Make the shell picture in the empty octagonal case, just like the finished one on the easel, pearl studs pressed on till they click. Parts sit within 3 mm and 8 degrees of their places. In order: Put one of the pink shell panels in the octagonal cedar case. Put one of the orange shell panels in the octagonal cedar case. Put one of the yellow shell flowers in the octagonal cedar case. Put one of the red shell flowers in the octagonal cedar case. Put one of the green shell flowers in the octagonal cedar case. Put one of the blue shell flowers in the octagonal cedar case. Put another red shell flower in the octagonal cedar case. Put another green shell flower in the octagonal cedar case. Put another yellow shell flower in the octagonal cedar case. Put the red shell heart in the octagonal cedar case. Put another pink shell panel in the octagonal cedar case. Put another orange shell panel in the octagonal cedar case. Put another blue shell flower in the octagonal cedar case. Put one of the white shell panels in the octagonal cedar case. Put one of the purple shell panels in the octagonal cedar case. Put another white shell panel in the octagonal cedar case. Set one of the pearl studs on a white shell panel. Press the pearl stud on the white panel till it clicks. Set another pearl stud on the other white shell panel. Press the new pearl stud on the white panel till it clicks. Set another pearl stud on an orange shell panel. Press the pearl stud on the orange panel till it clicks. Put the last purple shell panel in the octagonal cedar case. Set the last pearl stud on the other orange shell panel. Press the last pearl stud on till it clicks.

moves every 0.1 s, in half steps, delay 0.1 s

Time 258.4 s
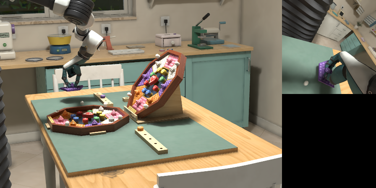C514 R417618766501600500401501517013t515532624i524560626m506561625r490543556l478542551e437532695

hold
R498498500500500502500
hold
hold
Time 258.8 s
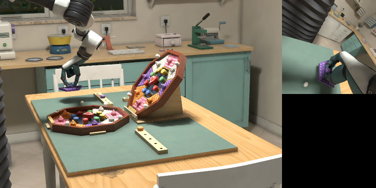C514 R417618765500600500401500517013t515532624i524560626m506561625r490543556l478542551e437532695

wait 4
R498498502
hold
hold
hold
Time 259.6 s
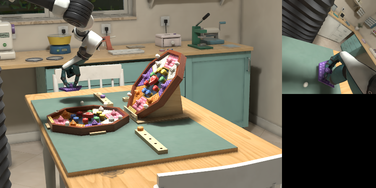C514 R417619766500600500401500517013t515532624i524560626m506561625r490543556l478542551e436533695

B499499496
B496497484
B491495467
B487493452
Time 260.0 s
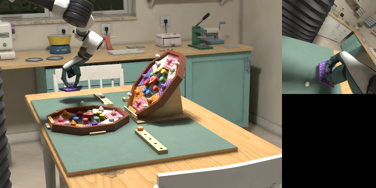C514 R420619762500600499402500520013t515532624i524560626m506561625r490543556l478542551e437533687

B484491441
B482490435
B482490436
B484491441
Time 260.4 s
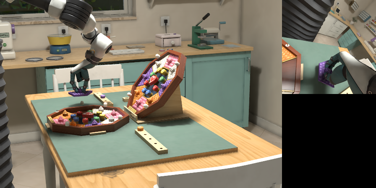C514 R433619733500600500407500538013t515532624i524560626m506561625r490543556l478542551e437533656

Ri498492497 B487493452
B491495466
B496498483
hold
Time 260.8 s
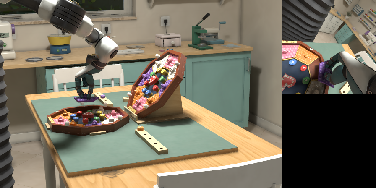C514 R439618712500600500413500549013t515532624i523559625m506560625r490543556l478542551e433533639

hold
R500498502
hold
hold
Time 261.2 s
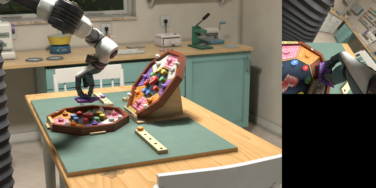C514 R439619713500600500413500549013t515532624i523559625m506560625r490543556l478542551e433532639

hold
hold
hold
R494496501500492500500
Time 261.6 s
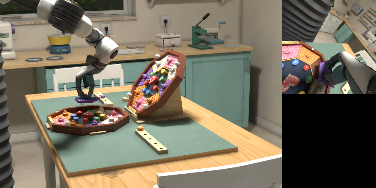C514 R439619712500600500413500549013t515532624i523559625m506560625r490543556l478542551e433532639

R492498499500484498500
R488498496500476498500
R485498494500470500500
R483500494500468500500t500512497
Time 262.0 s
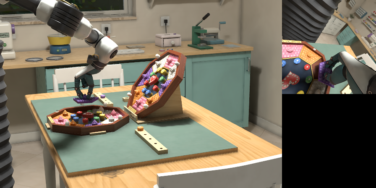C514 R438619712500600500409500541013t515532624i523559625m506560625r490543556l478542551e432535640

R483504494500468500500
R485514494498472500500
R488522496498476500500
R492522499
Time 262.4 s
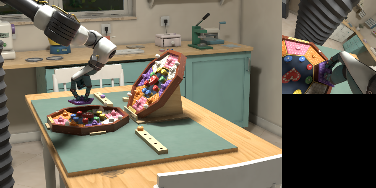C514 R435621710500600500402500518013t514532624i523559625m506560625r490543556l478542551e427547642

R496518499500494500500
hold
R498502502
hold
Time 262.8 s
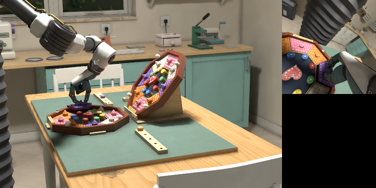C514 R434625710500600500401500513013t514532624i523559625m506560625r490543556l478542551e425551644

hold
hold
R500496500500502500500
R500496498
R500500498500502500500
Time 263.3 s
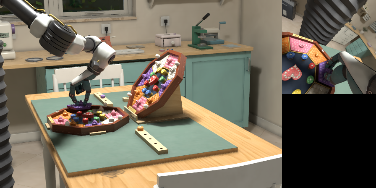C514 R434625710500600500401500514013t514532624i523559625m506560625r490543556l478542551e425551644

R498504500
R498508502
R498510502
R498510502
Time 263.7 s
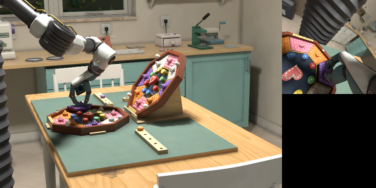C514 R434626709500600500401500514013t514532624i523559625m506560625r490543556l478542551e424552644

R498508502
R498508500
R498510500
R498510500t502513497
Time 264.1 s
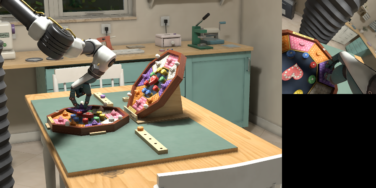C514 R434628710500600500401500514013t514532624i523559625m506560625r490543556l478542551e422554644

R498508502
R500508502
R500506502
hold
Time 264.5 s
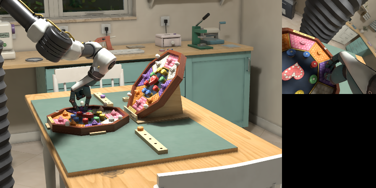C514 R434631709500600500401500514013t514532625i523559625m506561625r490543556l478542551e421557646

hold
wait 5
R498496500t502511496i499494498m500495498
Rt501505499i500497499m500498499
Rt500499500i500501500m500501500
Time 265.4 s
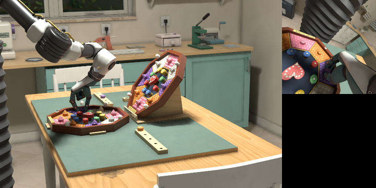C514 R434631709500600500401500514013t515532625i523559625m506561625r490543556l478542551e421557646

R500492502t500498500i500503500m500503500
R500472502t500496500i499505500m500505500
R497452506t500491500i500510500m500509500r500499502l500499501
R495440522500502500500t500493500i500508500m500507500r500498506l501498505
